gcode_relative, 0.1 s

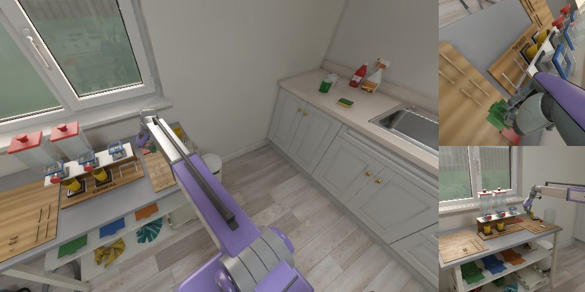R 817 34 164, 22 -36 -91, 16 93 -33, 0, tips 15 41 121, 24 54 121, 7 54 122, -8 29 68, -17 30 59. Base. Camera 23 124 874, 58 -41 -71, -58 -82 0

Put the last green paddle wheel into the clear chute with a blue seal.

G91 G1 X5.4 Y16.1 Z16.5 A1.8 B-0.9 C0.1 S0.5
M100 (ring) 0.0 0.1 -1.4
